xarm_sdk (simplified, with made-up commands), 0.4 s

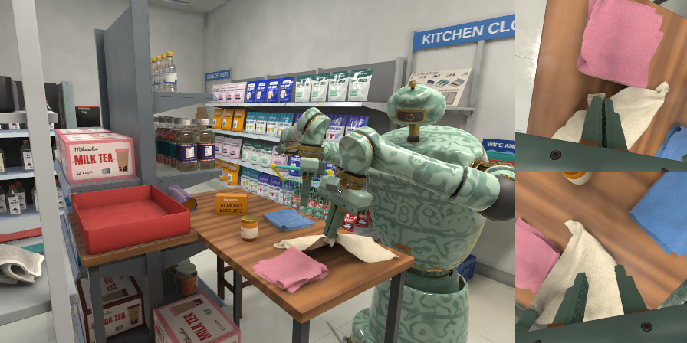R 613 -60 125, 9 -1 -100, -70 -72 -6, 34. L 667 85 93, 14 -21 -97, 4 -97 22, 2. Base. Camera 1204 545 374, -57 -80 -20, -82 58 2
right.set_servo_cartesian([612.5, -60.4, 124.8, -176.6, -4.1, -44.4])
right.set_gripper_position(265)
left.set_servo_cartesian([667.3, 85.4, 92.8, 167.1, -7.1, 3.8])
left.set_gripper_position(14)
base.move(0.0, 0.0, 0.0)

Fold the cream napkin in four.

right.set_servo_cartesian([571.5, -9.8, 120.5, -178.3, -1.8, -44.3])
right.set_gripper_position(242)
left.set_servo_cartesian([670.3, 98.1, 92.6, 157.2, -5.4, 6.9])
left.set_gripper_position(0)
base.move(0.0, 0.2, 0.0)
